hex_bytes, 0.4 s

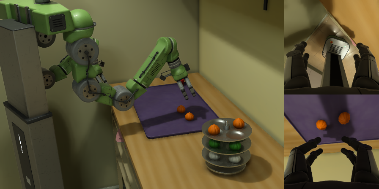R 176 689 1656, 38 93 2, -7 1 100, 53, tips 18 -35 146, 18 34 146, -18 34 146, -18 -34 146. L -303 762 1958, 0 100 0, 83 0 -56, 126, tips 18 74 147, 18 -74 147, -18 -74 147, -18 74 147. Base. Camera 1663, -2 38 92, 100 6 0

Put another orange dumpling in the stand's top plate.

939A0398B80080080093E8008008008008008008008008008008008008017FC801800800800000800800800800800800800800800800800800800800800
